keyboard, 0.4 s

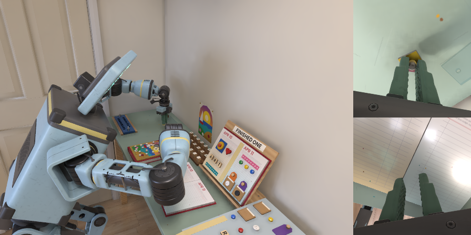R -6 687 885, 0 100 0, 83 0 -55, 21. L -72 723 1472, 0 100 0, 56 0 83, 11. Base. Camera 769, 0 42 91, 100 -1 0

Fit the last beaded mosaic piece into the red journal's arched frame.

L> a7 r28 s56 q18 x3
